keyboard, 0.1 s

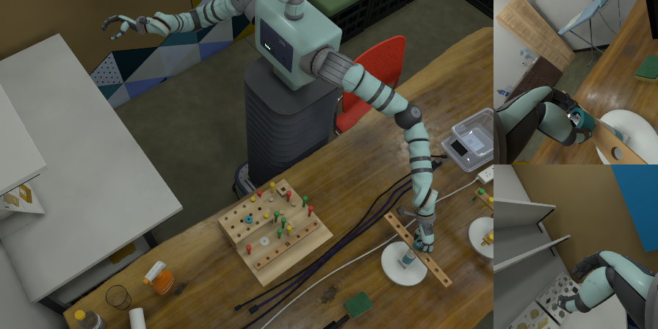R -549 1229 1283, -81 22 -55, -59 -15 80, 42, tips 13 12 104, 18 67 105, 3 67 105. L 572 1587 578, -2 100 -1, -32 0 95, 29, tips 13 -18 104, 18 -59 105, 4 -60 105. Base. Camera 1809, -2 87 50, 100 3 0

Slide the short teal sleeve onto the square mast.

L> f5 x15
